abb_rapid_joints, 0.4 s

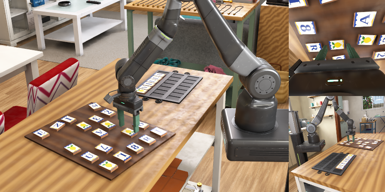R joints -9 45 95 0 40 137, 525 11 43, 0 0 -100, 79 -61 0, 64. Torso joints 456. Camera 353 1395 834, 7 -90 -43, -100 -7 -2
MoveAbsJ [-9.4,45.1,95.3,-0.1,39.9,136.9], vmax, fine, tool0;
g_MoveTo 63.6;
Set_torso [456.5];

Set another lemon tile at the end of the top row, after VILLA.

MoveAbsJ [-9.4,46.8,95.3,-0.1,38.2,136.8], vmax, fine, tool0;
